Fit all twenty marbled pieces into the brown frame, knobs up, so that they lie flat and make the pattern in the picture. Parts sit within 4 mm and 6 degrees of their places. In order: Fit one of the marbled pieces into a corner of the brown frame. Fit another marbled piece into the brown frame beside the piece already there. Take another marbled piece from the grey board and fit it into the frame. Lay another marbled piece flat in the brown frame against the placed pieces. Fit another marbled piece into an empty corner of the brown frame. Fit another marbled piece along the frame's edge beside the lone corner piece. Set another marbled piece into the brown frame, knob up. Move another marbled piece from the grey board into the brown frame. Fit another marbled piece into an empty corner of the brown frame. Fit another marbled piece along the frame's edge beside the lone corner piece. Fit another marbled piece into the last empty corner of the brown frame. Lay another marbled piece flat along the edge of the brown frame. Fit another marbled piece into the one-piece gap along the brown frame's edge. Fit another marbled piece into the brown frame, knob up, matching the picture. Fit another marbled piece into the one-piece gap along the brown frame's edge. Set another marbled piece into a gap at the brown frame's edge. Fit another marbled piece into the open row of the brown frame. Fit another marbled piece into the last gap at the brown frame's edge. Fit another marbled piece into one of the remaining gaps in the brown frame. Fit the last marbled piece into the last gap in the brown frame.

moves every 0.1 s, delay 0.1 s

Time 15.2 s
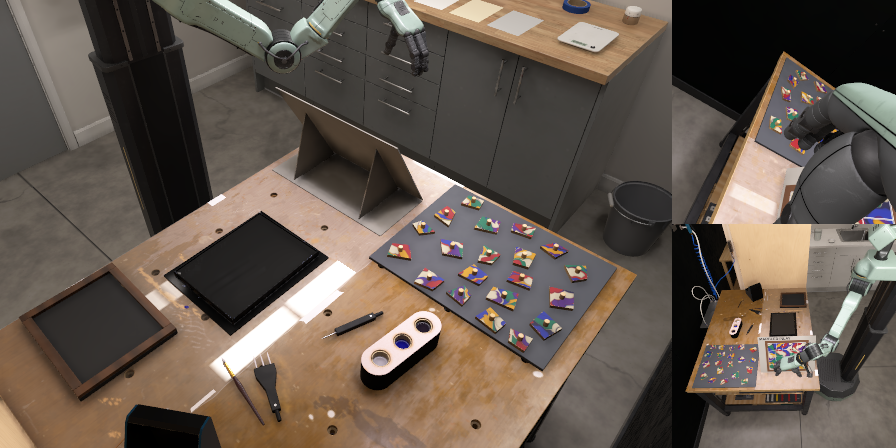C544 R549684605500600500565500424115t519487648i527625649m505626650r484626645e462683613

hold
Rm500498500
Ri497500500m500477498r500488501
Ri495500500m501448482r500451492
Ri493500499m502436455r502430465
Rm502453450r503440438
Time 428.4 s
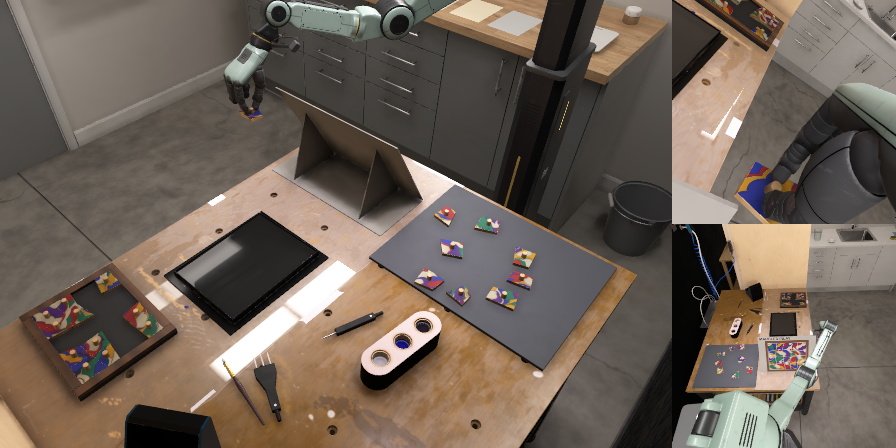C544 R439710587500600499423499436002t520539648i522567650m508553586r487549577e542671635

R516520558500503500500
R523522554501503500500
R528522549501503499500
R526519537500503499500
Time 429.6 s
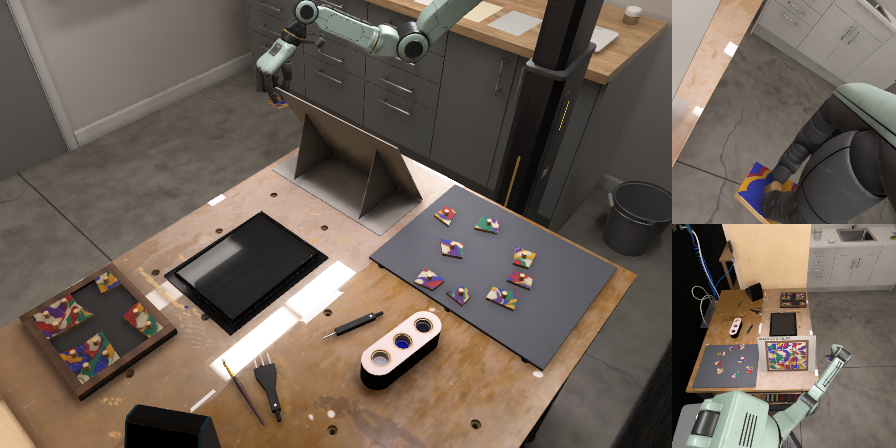C544 R455724622499600500418499442002t520539648i522567650m508553586r487549577e557694651

B528500489
B537500485
B545499482
B551499478
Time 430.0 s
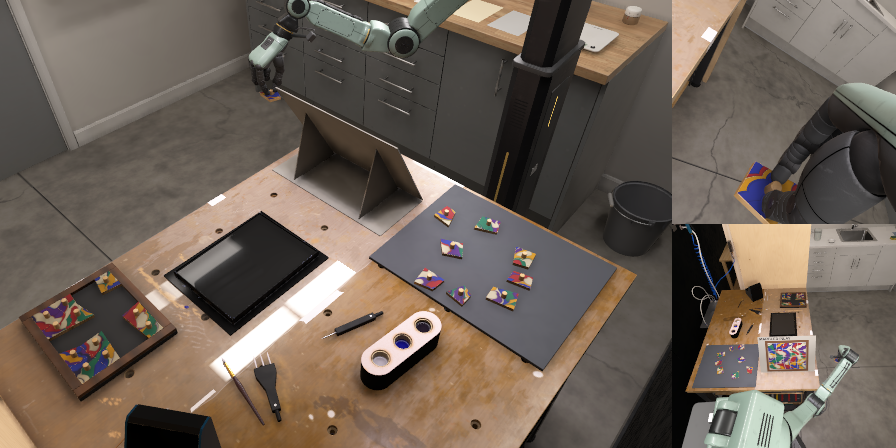C544 R443724638499600500416499446002t520539648i522567650m508553586r487549577e546694665

B554499479
R500500501 B555499478
B554499478
B550499480
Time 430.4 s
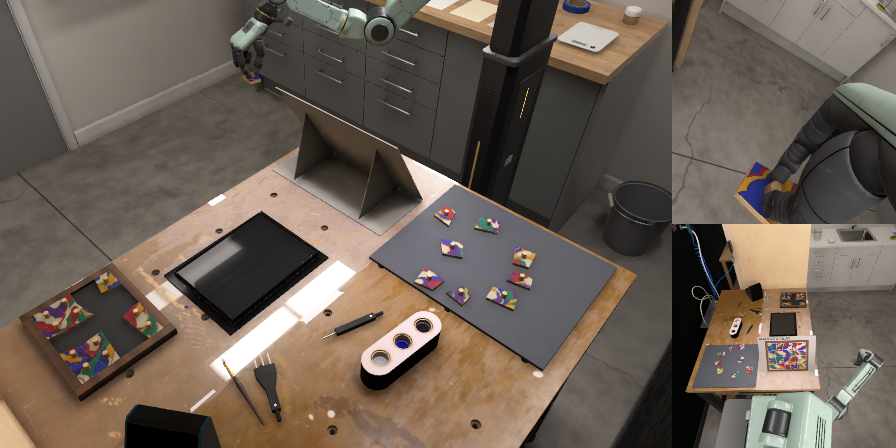C544 R425724668500600500413499451002t520539648i522567650m508553586r487549577e529694688

B543499483
R502499498 B535499486
B525500491
B514500496
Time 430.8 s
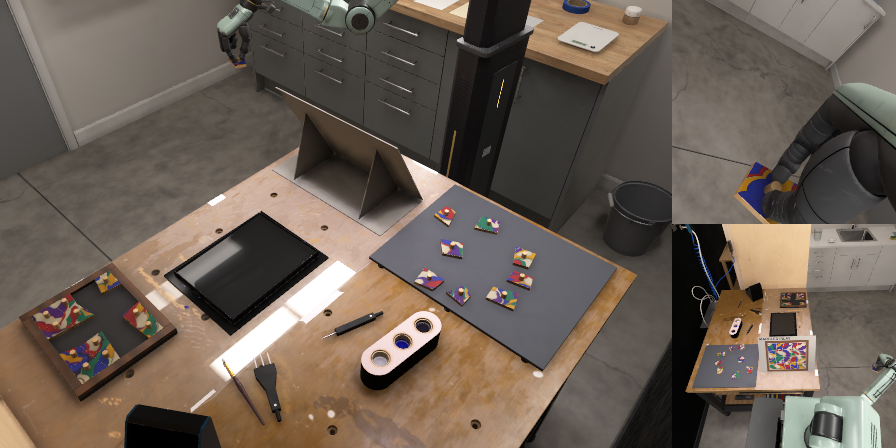C544 R413724691500600499410499456002t520539648i522567650m508553586r487549577e519694703

hold
B502500502
B505500506
B510500510
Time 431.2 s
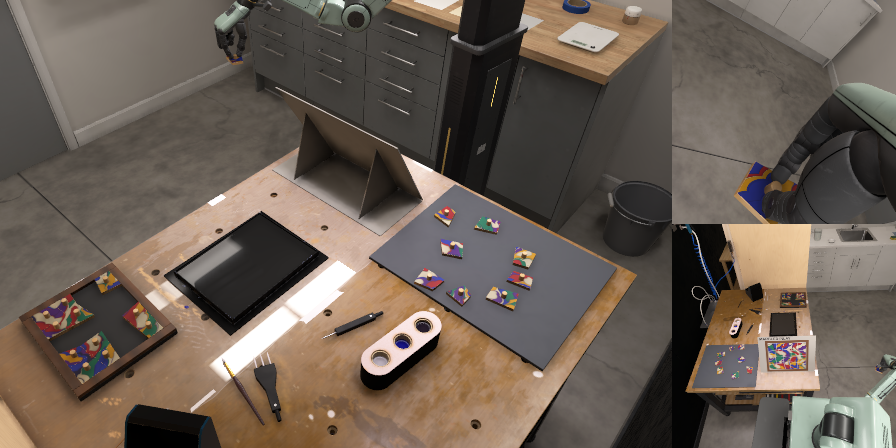C544 R411724692499600500410499456002t520539648i522567650m508553586r487549577e517694705

B513500513
B516500517
B520500520
R501499498 B523500524
